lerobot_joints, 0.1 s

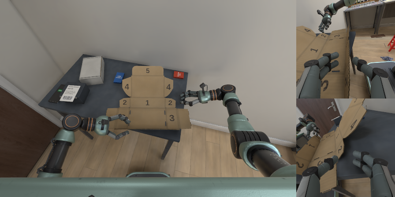R joints 29 20 48 85 -94 6, 554 -206 819, 7 93 -35, 93 -19 -31, 36, tips 0 -27 146, 12 26 146, -12 26 147. L joints -14 19 112 80 -80 -3, 371 107 843, 11 -88 -46, -97 0 -24, 33, tips 0 26 146, 12 -24 146, -12 -25 146. Torso joints 694. Base. Head 0 55. Camera 125 -1 1445, 57 0 -82, 0 -100 0
{"right_j1.pos": 28.9, "right_j2.pos": 19.7, "right_j3.pos": 47.7, "right_j4.pos": 85.4, "right_j5.pos": -94.2, "right_j6.pos": 5.6, "right_grip.pos": 28, "right_thumb_x.pos": 0.0, "right_thumb_y.pos": -27.0, "right_thumb_z.pos": 145.5, "right_index_x.pos": 11.5, "right_index_y.pos": 25.9, "right_index_z.pos": 146.3, "right_middle_x.pos": -11.5, "right_middle_y.pos": 25.6, "right_middle_z.pos": 146.6, "left_j1.pos": -13.7, "left_j2.pos": 19.3, "left_j3.pos": 111.6, "left_j4.pos": 79.9, "left_j5.pos": -80.4, "left_j6.pos": -3.1, "left_grip.pos": 26, "left_thumb_x.pos": 0.0, "left_thumb_y.pos": 25.7, "left_thumb_z.pos": 145.6, "left_index_x.pos": 11.5, "left_index_y.pos": -24.5, "left_index_z.pos": 146.5, "left_middle_x.pos": -11.5, "left_middle_y.pos": -24.8, "left_middle_z.pos": 146.4, "t1.pos": 693.9, "forward.pos": 0.0, "left.pos": 0.0, "turn_left.pos": 0.0, "pan.pos": -0.1, "tilt.pos": 55.0}

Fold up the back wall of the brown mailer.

{"right_j1.pos": 29.0, "right_j2.pos": 19.6, "right_j3.pos": 47.7, "right_j4.pos": 85.3, "right_j5.pos": -94.1, "right_j6.pos": 5.6, "right_grip.pos": 29, "right_thumb_x.pos": 0.0, "right_thumb_y.pos": -27.6, "right_thumb_z.pos": 145.4, "right_index_x.pos": 11.5, "right_index_y.pos": 26.3, "right_index_z.pos": 146.3, "right_middle_x.pos": -11.5, "right_middle_y.pos": 26.0, "right_middle_z.pos": 146.7, "left_j1.pos": -14.3, "left_j2.pos": 29.2, "left_j3.pos": 111.0, "left_j4.pos": 89.2, "left_j5.pos": -76.6, "left_j6.pos": -3.8, "left_grip.pos": 27, "left_thumb_x.pos": 0.0, "left_thumb_y.pos": 25.4, "left_thumb_z.pos": 145.8, "left_index_x.pos": 11.5, "left_index_y.pos": -24.4, "left_index_z.pos": 146.2, "left_middle_x.pos": -11.5, "left_middle_y.pos": -24.6, "left_middle_z.pos": 146.2, "t1.pos": 693.8, "forward.pos": 0.0, "left.pos": 0.2, "turn_left.pos": 0.0, "pan.pos": 0.0, "tilt.pos": 55.0}
